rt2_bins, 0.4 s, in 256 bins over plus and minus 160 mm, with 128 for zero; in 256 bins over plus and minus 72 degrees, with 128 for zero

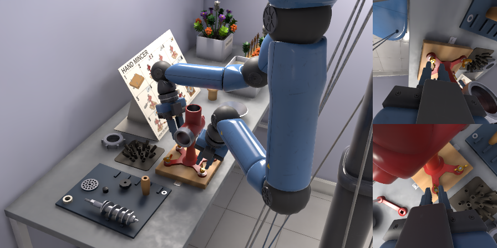R 462 -105 80, -40 23 -89, 54 84 -2, 20. L 328 -9 79, 33 -19 -93, 94 9 32, 20. Base. Camera -40 945 901, 34 -76 -55, -91 -42 1

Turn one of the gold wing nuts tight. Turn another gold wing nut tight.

0 128 128 110 128 128 129 202 128 128 111 127 129 131 201 128 128 128
